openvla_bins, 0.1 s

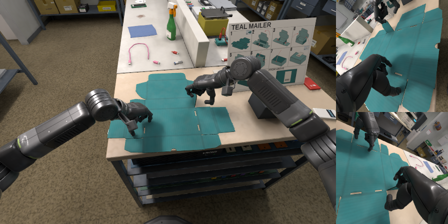R 125 -47 668, -7 62 78, -87 -42 26, 30, tips 16 15 108, 16 77 108, 6 43 74, -10 40 66, -22 39 60. L -104 57 647, 0 66 75, -66 57 -49, 49, tips 14 -3 124, 15 -90 125, 6 -44 75, -10 -41 66, -21 -39 60. Base. Head 0 48. Camera 542, 0 -66 -75

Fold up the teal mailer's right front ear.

136 142 120 128 122 121 76 128 128 128 128 128 128 128 128 128 128 128 128 128 128 128 128 128 128 128 128 128 88 128 128 128 128 128 128 128 128 128 128 128 128 128 128 128 128 128 128 128 128
